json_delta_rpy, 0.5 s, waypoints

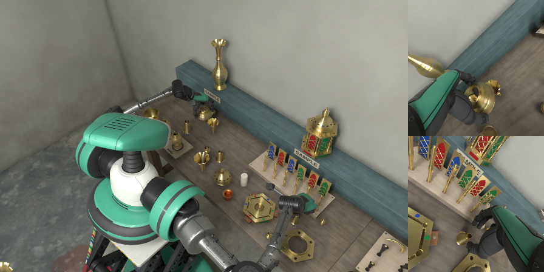R 436 -460 68, 0 0 -100, 99 -14 0, 38, tips 15 20 124, 24 73 125, 6 74 125, -10 40 66, -21 39 60. L 600 162 136, 2 -2 -100, -96 29 -3, 75, tips 15 -4 125, 23 -95 127, 6 -92 125, -10 -43 56, -22 -42 51. Base. Camera -245 -652 1208, 49 48 -73, 65 -76 -7

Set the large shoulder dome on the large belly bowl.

{"right": {"position": {"x": -0.1, "y": 0.0, "z": 0.1}, "grip": 0.41, "thumb": {"thumb_x": 0.0, "thumb_y": -0.4, "thumb_z": 0.3}, "index": {"index_x": 0.4, "index_y": -0.3, "index_z": 0.1}, "middle": {"middle_x": 0.0, "middle_y": -0.7, "middle_z": 0.0}, "ring": {"ring_x": -0.1, "ring_y": 0.0, "ring_z": 0.0}, "little": {"little_x": -0.3, "little_y": 0.0, "little_z": 0.1}}, "left": {"position": {"x": -52.0, "y": 108.4, "z": 17.2}, "rotation": {"roll": -0.4, "pitch": 0.2, "yaw": 9.6}, "grip": 0.62, "thumb": {"thumb_x": -2.0, "thumb_y": -12.0, "thumb_z": 0.0}, "middle": {"middle_x": 0.0, "middle_y": 12.0, "middle_z": -1.0}, "ring": {"ring_x": -0.1, "ring_y": -0.3, "ring_z": -0.3}, "little": {"little_x": 0.7, "little_y": 0.9, "little_z": 0.8}}}
